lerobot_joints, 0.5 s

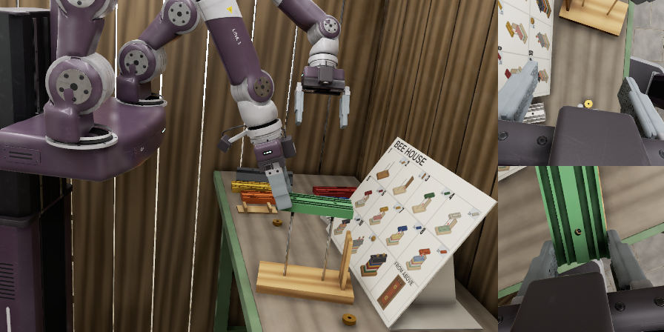R joints -9 4 45 103 -32 7 40, 454 -141 194, 38 -1 -93, 0 -100 1, 57. L joints 0 39 -11 99 -142 -55 75, 520 74 308, 7 -50 -86, -99 -13 -1, 94. Torso joints 814. Base. Camera 440 -1078 555, -6 95 -31, 99 10 9
{"right_j1.pos": -9.2, "right_j2.pos": 3.9, "right_j3.pos": 45.0, "right_j4.pos": 102.9, "right_j5.pos": -31.8, "right_j6.pos": 7.3, "right_j7.pos": 40.2, "right_grip.pos": 61, "left_j1.pos": -0.4, "left_j2.pos": 38.8, "left_j3.pos": -10.9, "left_j4.pos": 98.7, "left_j5.pos": -142.2, "left_j6.pos": -55.0, "left_j7.pos": 74.9, "left_grip.pos": 100, "t1.pos": 814.1, "forward.pos": 0.0, "left.pos": 0.0, "turn_left.pos": 0.0}

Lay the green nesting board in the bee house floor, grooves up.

{"right_j1.pos": -9.1, "right_j2.pos": 2.9, "right_j3.pos": 49.4, "right_j4.pos": 100.1, "right_j5.pos": -34.3, "right_j6.pos": 6.8, "right_j7.pos": 42.6, "right_grip.pos": 51, "left_j1.pos": -0.4, "left_j2.pos": 38.8, "left_j3.pos": -10.9, "left_j4.pos": 98.7, "left_j5.pos": -142.2, "left_j6.pos": -55.0, "left_j7.pos": 74.9, "left_grip.pos": 100, "t1.pos": 814.1, "forward.pos": -0.1, "left.pos": 0.1, "turn_left.pos": 0.0}
